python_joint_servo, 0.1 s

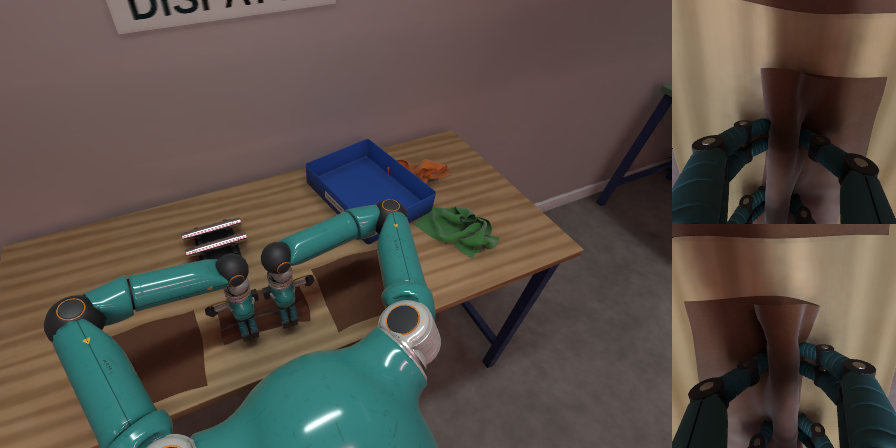R joints 98 57 -67 126 89 -92 -80, 381 -102 17, 0 0 -100, -99 16 0, 29, tips 0 -24 145, 12 22 146, -12 22 147. L joints 119 41 -87 111 -83 78 85, 401 -1 19, 0 0 -100, 99 -15 -1, 30, tips 0 24 146, 12 -23 146, -12 -23 146. Torso joints 411. Base. Camera -181 104 977, 58 -37 -72, -53 -85 1
right.servo_j([1.712, 0.996, -1.169, 2.205, 1.561, -1.601, -1.397])
right.gripper.move(0.029)
right.move_thumb(0.000, -0.024, 0.145)
right.move_index(0.012, 0.022, 0.146)
right.move_middle(-0.012, 0.022, 0.147)
left.servo_j([2.074, 0.723, -1.515, 1.934, -1.446, 1.354, 1.479])
left.gripper.move(0.030)
left.move_thumb(0.000, 0.024, 0.146)
left.move_index(0.012, -0.023, 0.146)
left.move_middle(-0.012, -0.023, 0.146)
torso.move(0.411)
base.move(0.000, 0.000, 0.000)

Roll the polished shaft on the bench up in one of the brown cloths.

right.servo_j([1.711, 0.995, -1.170, 2.204, 1.558, -1.601, -1.397])
right.gripper.move(0.013)
right.move_thumb(0.000, -0.018, 0.144)
right.move_index(0.012, 0.018, 0.145)
right.move_middle(-0.012, 0.017, 0.146)
left.servo_j([2.074, 0.724, -1.515, 1.933, -1.446, 1.355, 1.479])
left.gripper.move(0.027)
left.move_thumb(0.000, 0.021, 0.145)
left.move_index(0.012, -0.020, 0.146)
left.move_middle(-0.012, -0.021, 0.146)
